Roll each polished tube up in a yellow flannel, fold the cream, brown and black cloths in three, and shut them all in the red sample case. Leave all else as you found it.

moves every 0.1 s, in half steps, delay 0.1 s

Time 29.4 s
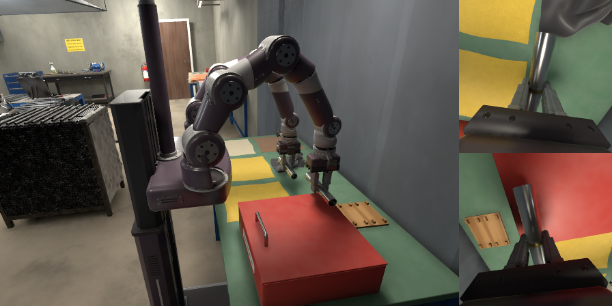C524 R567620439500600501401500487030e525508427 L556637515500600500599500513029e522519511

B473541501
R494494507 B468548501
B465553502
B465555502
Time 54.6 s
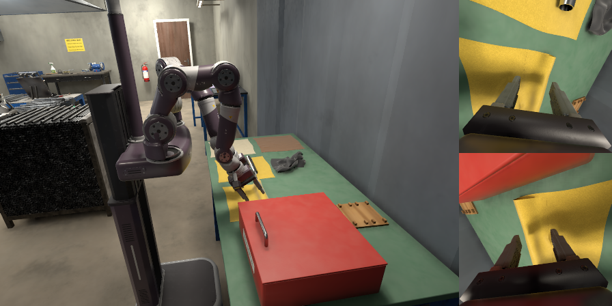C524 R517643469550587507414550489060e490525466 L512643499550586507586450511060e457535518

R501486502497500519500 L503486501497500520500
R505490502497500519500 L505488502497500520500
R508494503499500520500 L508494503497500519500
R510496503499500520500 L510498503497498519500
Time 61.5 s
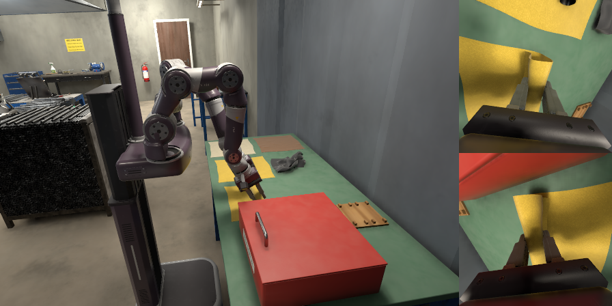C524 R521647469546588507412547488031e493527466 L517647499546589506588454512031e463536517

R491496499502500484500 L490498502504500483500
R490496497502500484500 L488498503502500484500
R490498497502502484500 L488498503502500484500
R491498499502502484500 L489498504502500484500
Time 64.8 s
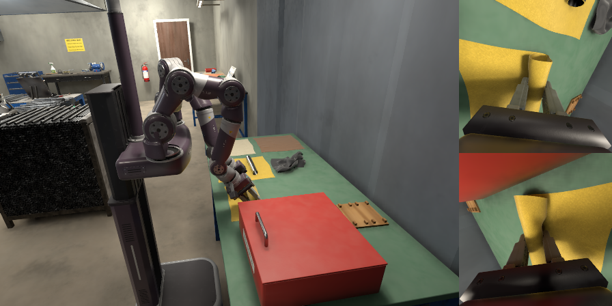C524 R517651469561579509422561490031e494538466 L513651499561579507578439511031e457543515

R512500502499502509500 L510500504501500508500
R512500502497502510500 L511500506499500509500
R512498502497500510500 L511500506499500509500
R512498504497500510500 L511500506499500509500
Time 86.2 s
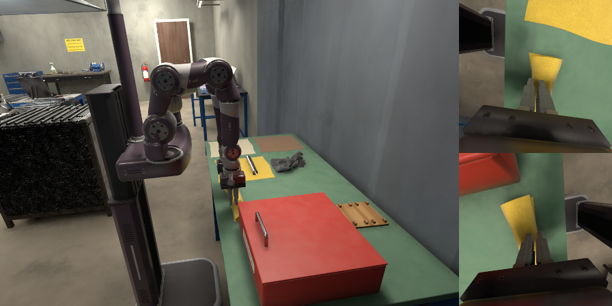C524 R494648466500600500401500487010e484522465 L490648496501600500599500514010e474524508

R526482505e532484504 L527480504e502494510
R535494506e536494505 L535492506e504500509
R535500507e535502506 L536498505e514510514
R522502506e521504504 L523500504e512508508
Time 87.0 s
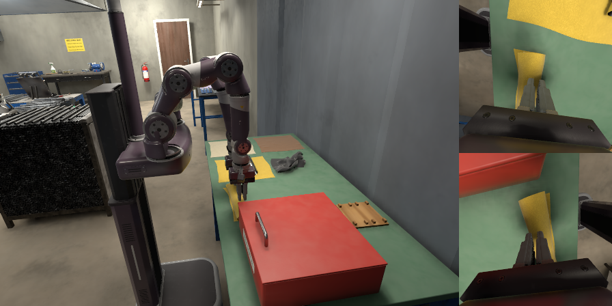C524 R503645467500600500401500487010e492518466 L499644497500600500599500514010e477523512

R501500502 L503502501
R505504502 L504506500
R505506502 L505506502
R503506501 L503506503
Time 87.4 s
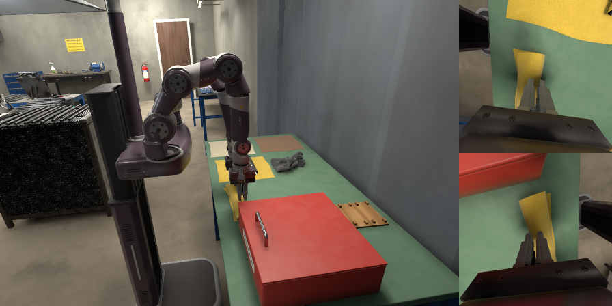C524 R503645467500600500401500487010e493519466 L499645497500600500599500514010e477524512

R501508502 L501506502
R501510502 L500508500
R499510503 L498510501
R498508501 L498510501
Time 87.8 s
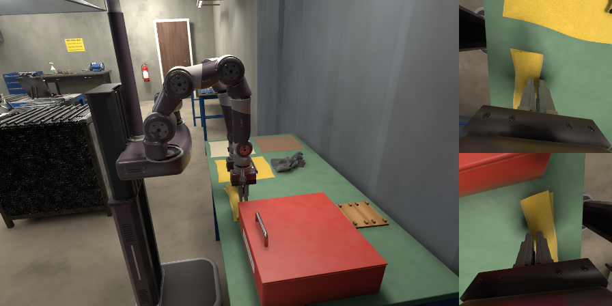C524 R504647467500600500401500487010e494521466 L500647497500600500599500514010e478525511

R494504500 L494506500
R487500501e507500501 L487500501e497502499
R485498500e507498501 L483498500
R484498498 L483498500
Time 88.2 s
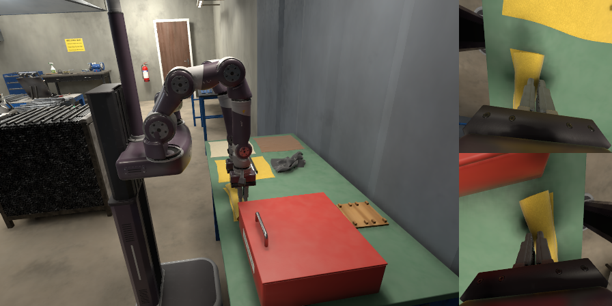C524 R503649467500600500401500487010e495522466 L499648497500600500599500514010e478526511

R482498499 L483498500
R480498497 L480498499
R478498498 L478498498
R478498500 L478500498
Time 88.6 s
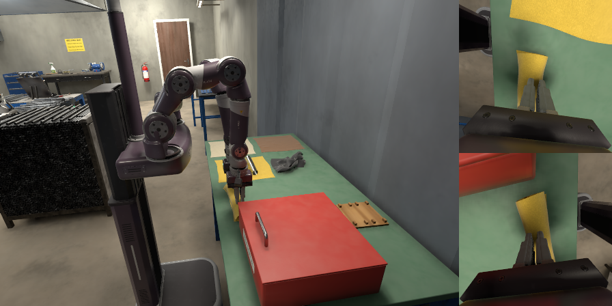C524 R500648466500600500401500487010e495522466 L496648497500600500599500514010e477525510

R478498500 L478500500
R480498499 L480500499
R480498497 L480498499
R480498497 L480498499
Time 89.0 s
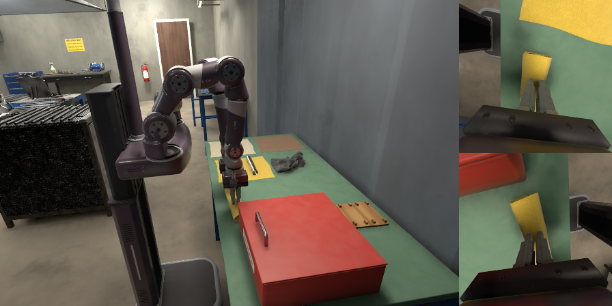C524 R496648466500600500401500487010e494521466 L492648496500600500599500514010e475525508

R480498497 L478500500
R480500499 L478500500
R478500500 L478500498
R478500498 L478500498
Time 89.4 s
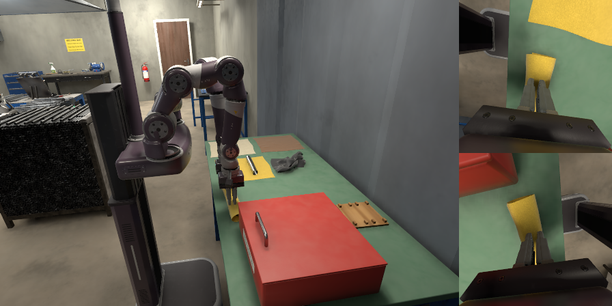C524 R492648465500600500401500487010e493521466 L488648496501600500599499514010e473524507

R480500497 L480500499
R480498499 L480500499
R480500499e505504502 L480500499e494500496
R480500499e507504501 L480502499
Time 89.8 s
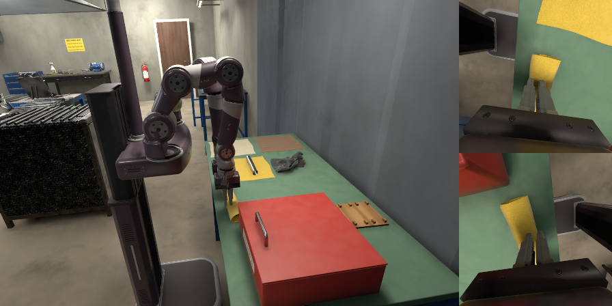C524 R488649465500600500401500487010e493522466 L484648495500600500599500514010e471524506

L487502501
hold
hold
hold
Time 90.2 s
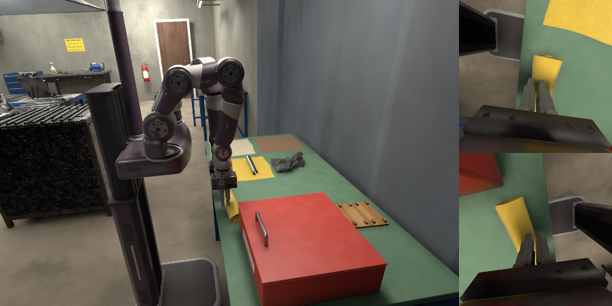C524 R486649464500600500401500487010e494522466 L482649495500600500599500514010e470524505

R501486502 L501486502
R503474503 L503474503
R505474502 L505474502
R505482502 L507480501
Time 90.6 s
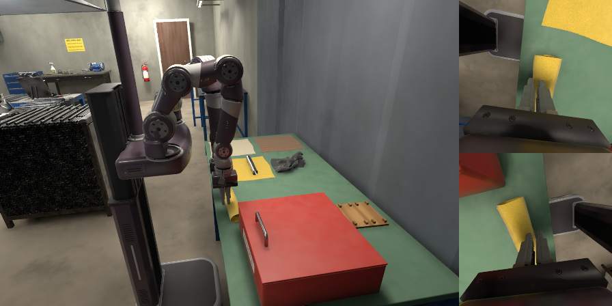C524 R486646465500600500401500487010e492520466 L482646495500600500599500514010e469521506

R510492503 L512492502
R514498503 L514500503
L510502503
R501500502
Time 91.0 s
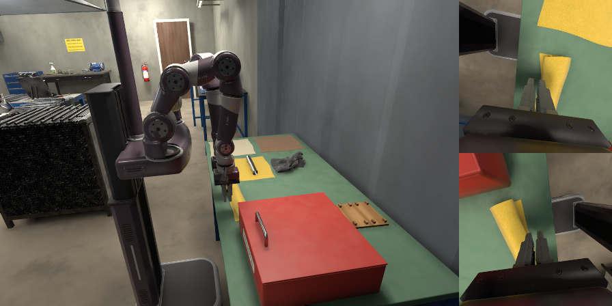C524 R489644465500600500401500487010e491517466 L485644495500600500599500514010e470520507

hold
hold
hold
L498498501
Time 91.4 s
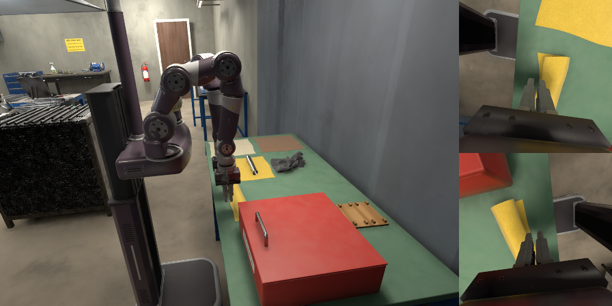C524 R489644465500600500401500487010e492518466 L485644495500600500599500514010e470520507

hold
R499498503
hold
R508496503 L508496503
R519494503 L519494503
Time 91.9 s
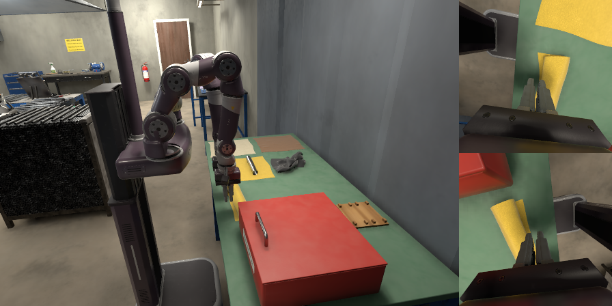C524 R489644465500600500401500487010e492518466 L485644495500600500599500514010e470520507

R526492505 L526494505
R528492506 L528494506
R528496506 L528496506
R528500506 L527498504
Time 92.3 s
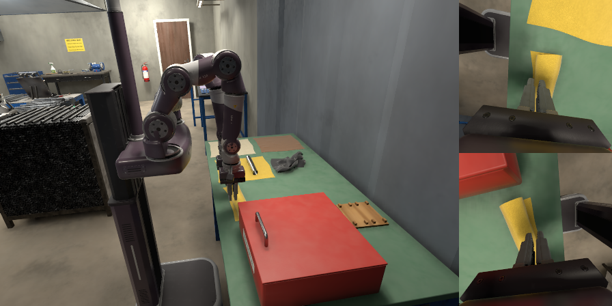C524 R494643466500600500401500487010e491516466 L490643496500600500599500514010e472520509

R528502506 L526500505
R526502507 L527502504
R526502505 L528504506
R527502504 L526504505
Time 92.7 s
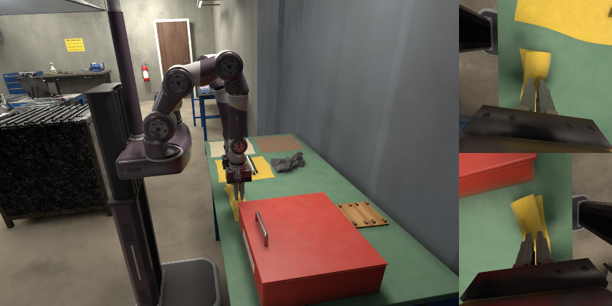C524 R500644466500600500401500487010e493517466 L496643497500600500599500514010e475522511

R519508503 L519508503
R510516504 L512516502
R506520504 L505520502
R505520502 L503520503
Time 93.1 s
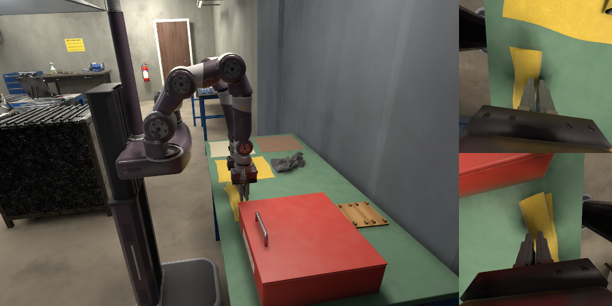C524 R505646467500600500401500487010e495520466 L501646497500600500599500514010e478525512

R503514501 L503514503
hold
hold
hold
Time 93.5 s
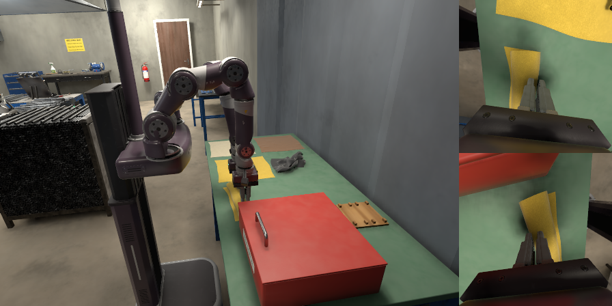C524 R506649467500600500401500487010e497522466 L502649497500600500599500514010e479528512

hold
R491502499 L491498499
R485502500 L485498500
R480502499 L480500499
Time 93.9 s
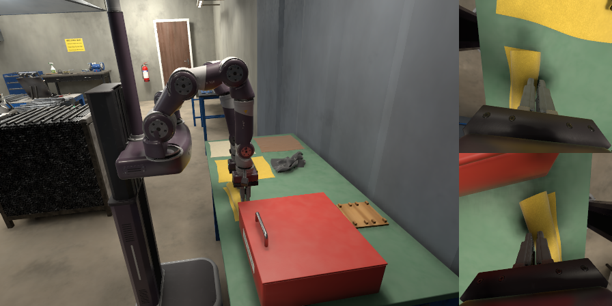C524 R506649467500600500401500487010e497522466 L502649497500600500599500514010e479527512

R480504497 L478502500
R480502497 L480500499
R478502498 L480498499
R478502498 L480498499
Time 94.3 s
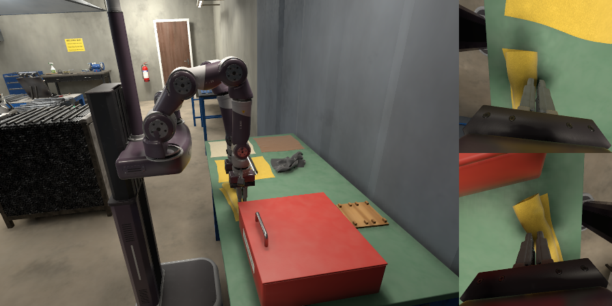C524 R502649467500600500401500487010e496522466 L498649497500600500599500514010e478527510

R478502498 L480498499
R478502498 L480500499
R480502497 L480500499
R478502498 L480500499
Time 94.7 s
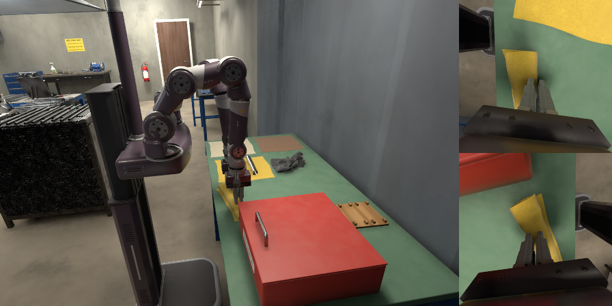C524 R499649466501600500401501487010e496522466 L494649496501600500599499514010e476526509

R478502498 L482500499
hold
hold
L498498501
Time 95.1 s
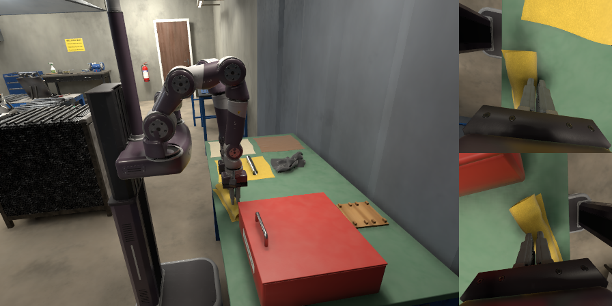C524 R496649466501600500401501487010e495522466 L491649496500600500599500514010e475525508

hold
R494502500 L496500501
R488502498 L492500501
R482502499 L485500500
R480502497 L482500499
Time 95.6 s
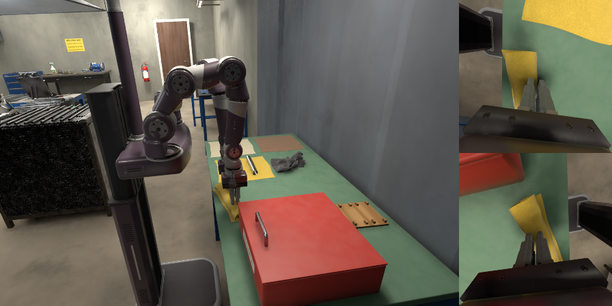C524 R495649466501600500401501487010e495522466 L491649496500600500599500514010e474525508

R480502497 L483500500
R480502499 L483500500
R482502499 L482500499
R480502497 L482500499
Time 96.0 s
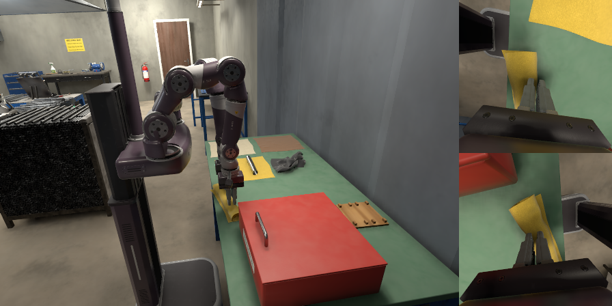C524 R492649465501600500401501487010e495522466 L488649496500600500599500514010e473525507

R480502497 L483500500
R480502497 L483500500
R482502499 L485500500
R487502499 L489500500
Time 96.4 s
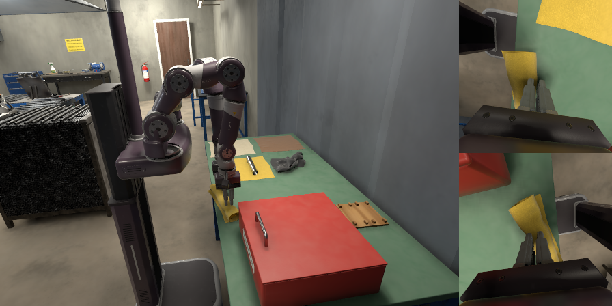C524 R489649465501600500401501487010e494522466 L484649495500600500599500514010e471524506

hold
hold
hold
R496494501498500501530 L499492503500502500540
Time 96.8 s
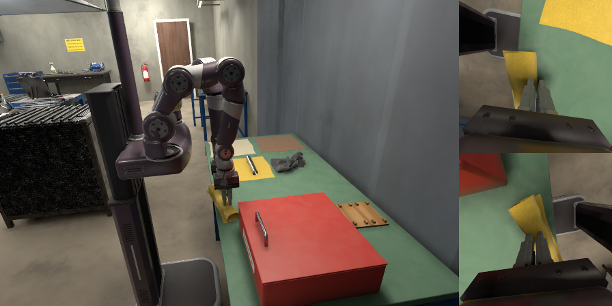C524 R488649465500600500401501487010e494522466 L483649495500600500599500514010e471524505

R498486501 L500484504500502500540
R501480502500500500500 L500480506500500500533
R503478501 L502478506
R503478503 L502480506
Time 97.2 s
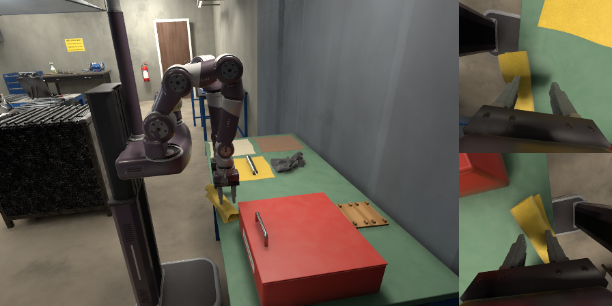C524 R488646465500600500401500487040e493520466 L484646496500600500599500513060e470522507

R503478503 L504480509
R505474502 L504474522
R508468503 L508468536
R508466503 L510466541
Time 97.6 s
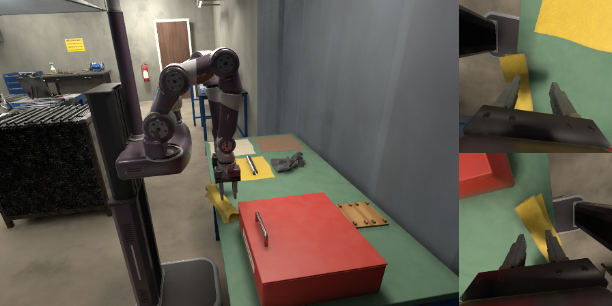C524 R490641465500600500401500487040e490515466 L485641499500600500599500513060e470518510

R508466503 L511468543
R510468503 L510468546
R510468503 L511466543
R510466504 L511466543
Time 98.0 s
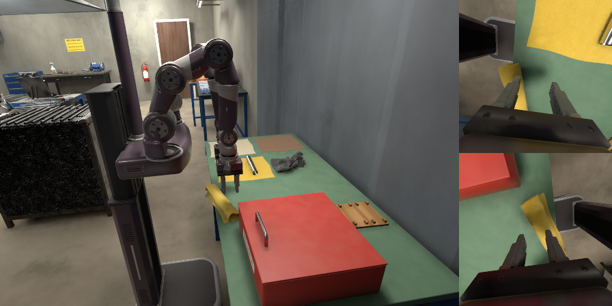C524 R492634465500600500401500487040e485508465 L488634508500600500599500513060e470511518

R510466503 L509468544
R511462496 L508470553
R514456488 L507474560
R517452484 L506474564
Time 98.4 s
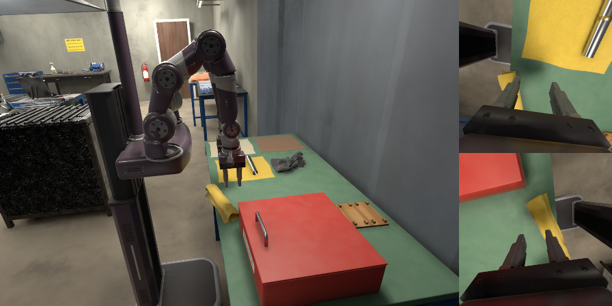C524 R494626465500600500401500487040e480502464 L490628518500600500599500513060e469506526

R517452484 L506476564
R516452485500500500500 L507476566
R516456485 L506478562
R510472492 L503484540
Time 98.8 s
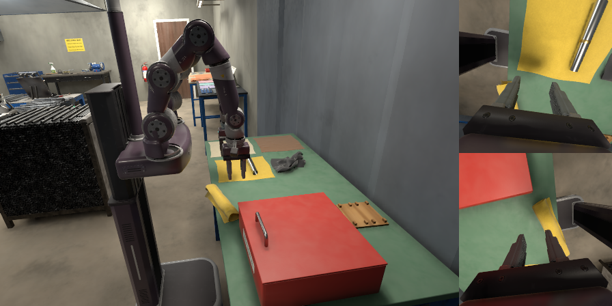C524 R498616461500600500401500487040e473495460 L491623532500600499599500513060e468501537

hold
hold
R497498499 L497498499500500500500
hold
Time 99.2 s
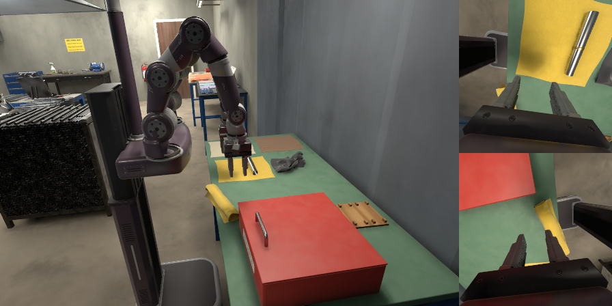C524 R499614460500600500401500487040e470493459 L492622535500600500599500513060e467500540

hold
R503492471 L494510474501496502520
R512484437 L492520447501492502500
R516480421 L491522435501490502500
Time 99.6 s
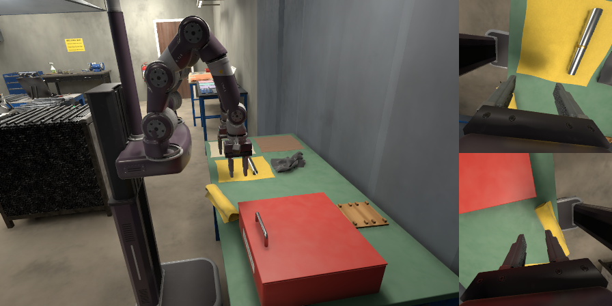C524 R500613457500600500401500487040e470493458 L491623532499600500599501515080e468500539

R513480419500500500500 L490522433499490503500
R512478422 L489522435499490503500
R511478425 L489522435499490503500
R510484434 L486522432497492503500
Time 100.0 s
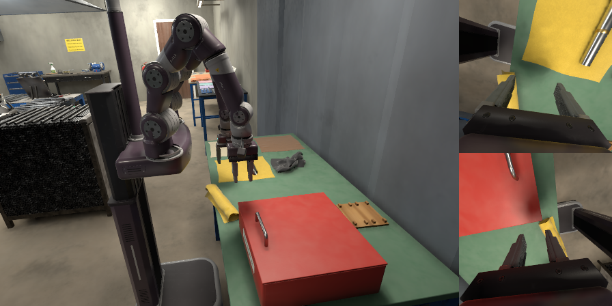C524 R503609440500600501401500487040e468492450 L490628518498600501597502522080e469505529

R509490442 L483522429497490503500
R509492447 L484522427499490503500
R509492447 L484522427499490503500
R508494449 L484522427499490503500
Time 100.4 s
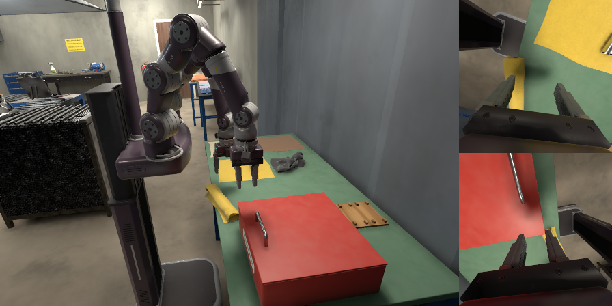C524 R505607427500600500401500487040e468493444 L487633503495600500596505529080e469510518

R508492449 L483522425497490503500
R508492449 L481524426497490503500
R509492451499500498500 L483524429499490503500
R506496461 L489526444499494503500
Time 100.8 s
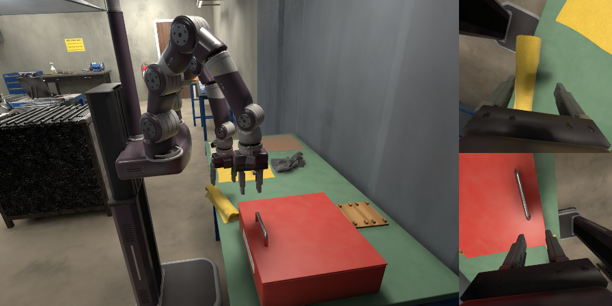C524 R508606416500600500401500487040e469494439 L484638487493600500593507536080e468517508

R504496473 L493528460
R502498478 L494530470
R501498480 L494530474
R499498487 L495528483
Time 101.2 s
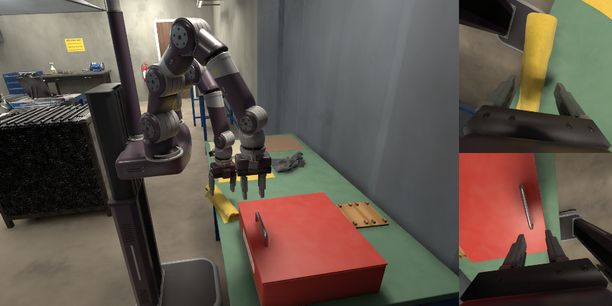C524 R509605410500600500401500487040e470496435 L482644478491600499592508538080e467524501

R498498494 L497528493
R499498498 L497526499
R499498498 L497526503
L499526503
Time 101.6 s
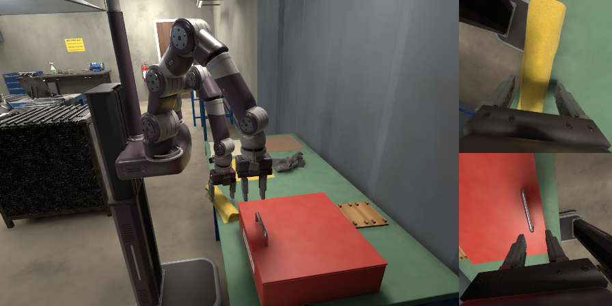C524 R509605408500600500401500487040e470496434 L482650476491600499592508537080e468529498

R497498499 L496526501
L496514501
L498504501
hold
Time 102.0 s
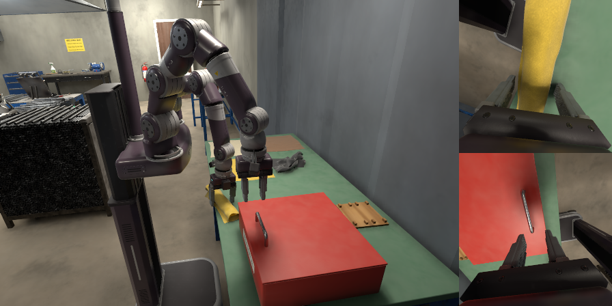C524 R509605407500600500401500487040e470496434 L482655476492600499592508537080e469534496

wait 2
R498498501
L496498501500500500465
hold
L499500503
L499502503
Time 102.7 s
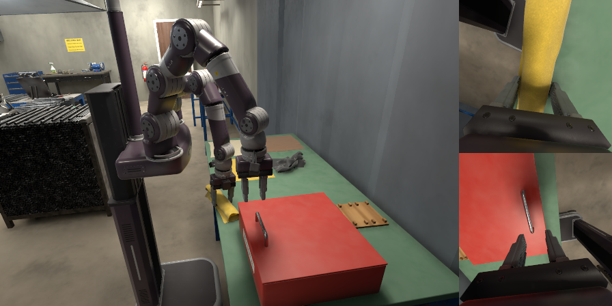C524 R509606407500600500401500487040e470496433 L482655476491600499592508538047e469534496

hold
hold
L498498501
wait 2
L498498501500500500490
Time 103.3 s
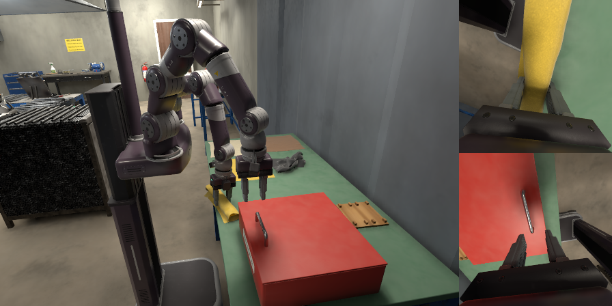C524 R509605407500600500401500487040e470496433 L482655476491600499592508538045e469534496

L498498501500500500490
L498498501499500498490
L499498503499500498490
L497498503500500500490
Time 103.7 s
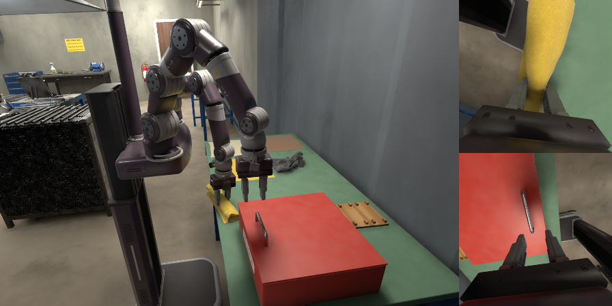C524 R509606407500600500401500487040e470496433 L482655476492600499592508538033e469534496

L497498503500500500490
L498498501500500500490
hold
hold
hold
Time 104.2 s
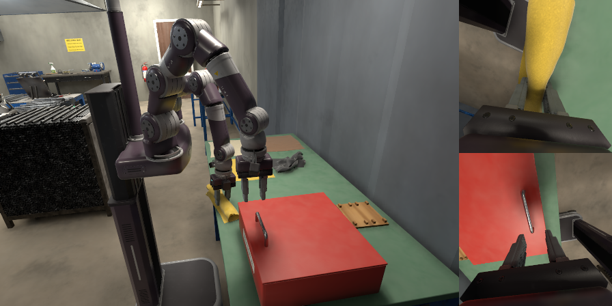C524 R509605407500600500401500487040e470496433 L482655476492600499592508538033e469534496

L501496502
L503494503
L506492504
L506490504
L504490505
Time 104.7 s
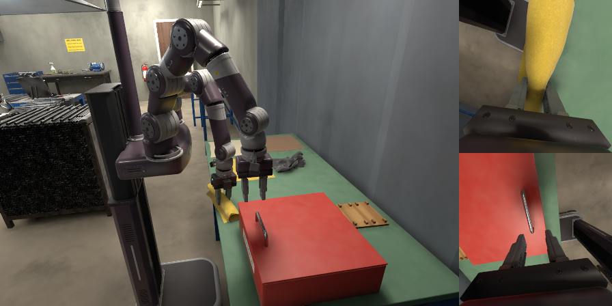C524 R509606407500600500401500487040e470496433 L483654477492600499592508538033e469533497

L504490505
L509486507499502498500
L514480509499504498500
L517480510499504498500
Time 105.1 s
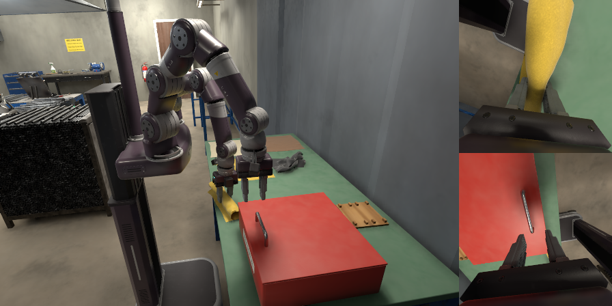C524 R509606407500600500401500487040e470496433 L485652478492600499593508537033e470532498

L517480510501504497500
L517480510501506497500
L517480510499506498500
L515480511499506498500
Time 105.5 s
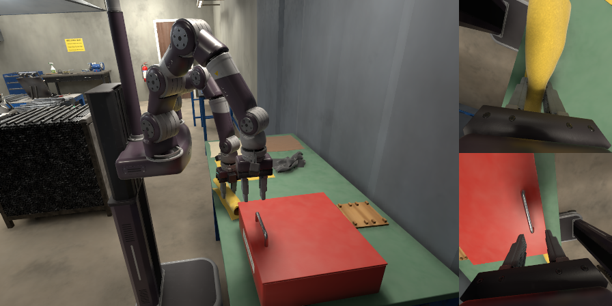C524 R509606407500600500401500487040e470496433 L489648480494600499594506533033e471529501

L516480513500506496500
L518480519500506496500
L521480526499508498500
L523480530499510498500
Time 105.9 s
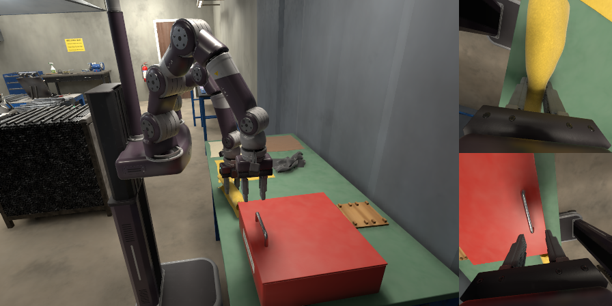C524 R509606407500600500401500487040e470496433 L493645483496600499596504529033e472526504

L521482530501510497500
L521480530500510496500
L522480528500508496500
L522480528501508497500
